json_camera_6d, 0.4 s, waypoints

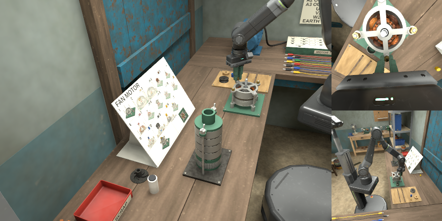R 352 -162 1266, 9 83 55, -93 27 -25, 13. Base. Camera 726, -9 -83 -56
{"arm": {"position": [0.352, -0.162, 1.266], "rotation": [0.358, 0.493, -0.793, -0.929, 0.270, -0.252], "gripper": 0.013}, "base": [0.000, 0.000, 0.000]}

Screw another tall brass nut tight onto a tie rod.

{"arm": {"position": [0.353, -0.160, 1.267], "rotation": [0.225, 0.527, -0.820, -0.970, 0.198, -0.139], "gripper": 0.000}, "base": [0.000, 0.000, 0.000]}
